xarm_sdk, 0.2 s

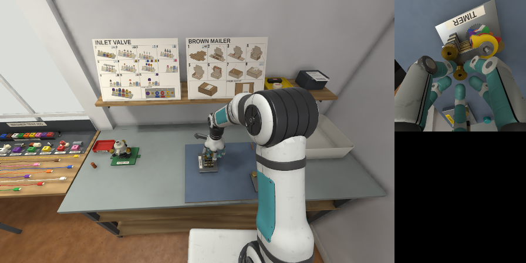R 551 110 151, 0 0 -100, 32 -95 0, 29, tips 0 -22 147, 21 -7 147, 13 18 147, -13 18 147, -21 -7 146. Base. Camera 24 189 857, 71 1 -71, 2 -100 0
arm.set_servo_cartesian([551.4, 109.6, 151.0, -180.0, 0.3, 19.0])
arm.set_gripper_position(154)
arm.move_thumb(0.0, -22.4, 146.9)
arm.move_index(21.3, -7.1, 146.6)
arm.move_middle(13.1, 18.0, 146.6)
arm.move_ring(-13.3, 17.9, 146.8)
arm.move_little(-21.3, -6.8, 146.5)
base.move(0.0, 0.0, 0.0)

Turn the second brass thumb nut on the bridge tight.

arm.set_servo_cartesian([551.3, 109.5, 150.7, -180.0, 0.4, 45.0])
arm.set_gripper_position(155)
arm.move_thumb(0.0, -21.8, 146.9)
arm.move_index(21.4, -6.8, 146.7)
arm.move_middle(13.1, 17.8, 146.5)
arm.move_ring(-13.4, 17.8, 146.8)
arm.move_little(-21.4, -6.8, 146.4)
base.move(-0.1, 0.1, 0.0)
